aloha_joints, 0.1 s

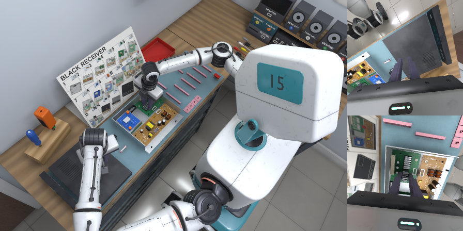R joints 89 12 -97 74 91 -82 -31, 515 -35 55, 0 0 -100, -100 -4 0, 26. L joints 108 67 -104 114 95 -86 28, 429 313 145, 8 -2 -100, 31 95 0, 20. Torso joints 336. Base. Camera 108 455 1109, 23 -44 -87, -75 -65 14
[1.889, 1.171, -1.811, 1.981, 1.662, -1.497, 0.486, 0.16, 1.551, 0.218, -1.695, 1.297, 1.589, -1.440, -0.534, 0.20, 0.336, 0.000, 0.000, 0.000]

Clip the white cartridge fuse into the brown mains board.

[1.883, 1.178, -1.805, 1.996, 1.652, -1.478, 0.452, 0.13, 1.566, 0.220, -1.684, 1.302, 1.598, -1.458, -0.532, 0.20, 0.336, 0.000, 0.000, 0.000]
